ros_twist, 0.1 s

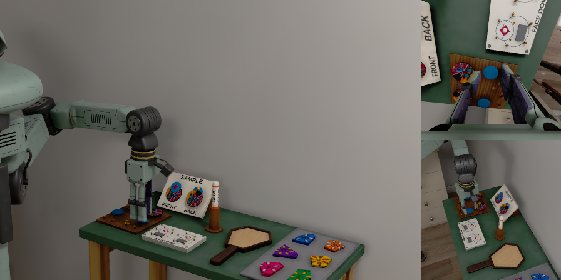R 548 -166 44, 0 0 -100, -98 -19 0, 40. Camera -756 -1289 757, 78 55 -29, 58 -81 3

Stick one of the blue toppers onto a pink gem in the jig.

twist: {linear: {x: 0.000, y: 0.000, z: -0.029}, angular: {x: 0.00, y: 0.00, z: 0.00}}
gripper: {position: 0.040}
